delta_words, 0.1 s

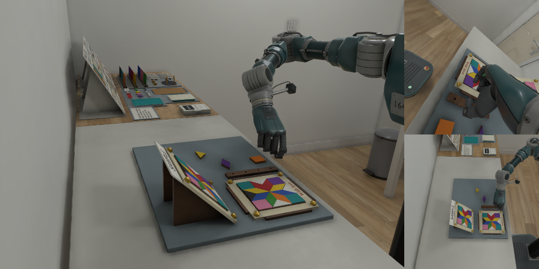R 204 394 853, -1 100 0, 26 0 -97, 25, tips 16 19 107, 17 75 108, 6 44 74, -10 40 66, -22 40 59. Base. Camera 1287, 1 37 93, 100 -2 0

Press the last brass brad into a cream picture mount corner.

R left 33 up 24 away 25 cw 5 open 1t500500500i500500500m500500499r500500500l500500499 B500500500
